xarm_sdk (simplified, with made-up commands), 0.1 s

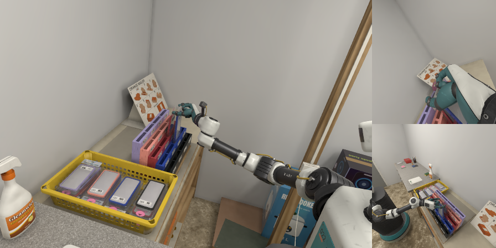R 566 -711 1141, 96 -14 -23, -9 -97 21, 40, tips 15 18 125, 21 42 64, 3 104 124, -10 38 59, -21 38 54. Base. Camera 385 428 1650, 10 -89 -45, -98 -17 13
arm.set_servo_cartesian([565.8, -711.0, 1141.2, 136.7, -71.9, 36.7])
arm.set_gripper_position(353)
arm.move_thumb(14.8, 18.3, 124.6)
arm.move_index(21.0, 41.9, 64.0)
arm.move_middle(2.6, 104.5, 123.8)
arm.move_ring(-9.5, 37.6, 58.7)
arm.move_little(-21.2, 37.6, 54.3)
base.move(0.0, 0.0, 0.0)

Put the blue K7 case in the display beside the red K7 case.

arm.set_servo_cartesian([566.1, -711.7, 1137.9, 139.7, -72.6, 33.8])
arm.set_gripper_position(224)
arm.move_thumb(14.6, 25.8, 123.8)
arm.move_index(21.0, 42.0, 64.0)
arm.move_middle(3.2, 95.7, 125.0)
arm.move_ring(-10.2, 37.8, 59.1)
arm.move_little(-20.6, 37.4, 54.4)
base.move(0.2, 0.1, 0.0)
